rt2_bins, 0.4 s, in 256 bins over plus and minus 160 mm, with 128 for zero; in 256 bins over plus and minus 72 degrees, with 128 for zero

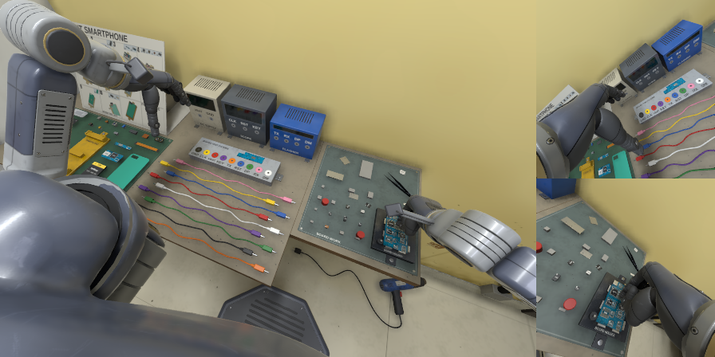R 422 -207 53, 0 0 -100, 100 -4 0, 0, tips 21 44 80, 17 48 124, 6 44 75, -10 40 66, -22 39 60. L 390 392 236, 0 0 -100, -100 0 0, 96, tips 15 12 123, 21 -106 124, 4 -106 125, -13 -107 122, -28 -104 102. Base. Camera 98 27 570, 52 21 -83, 37 -93 0

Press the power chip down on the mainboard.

0 116 135 122 128 128 102 255 128 128 128 128 128 128 128 128 128 128 128 128 128 128 128 128 128 128 128 128 128 0 128 128 128 128 128 128 128 128 128 128 128 128 128 128 128 128 128 128
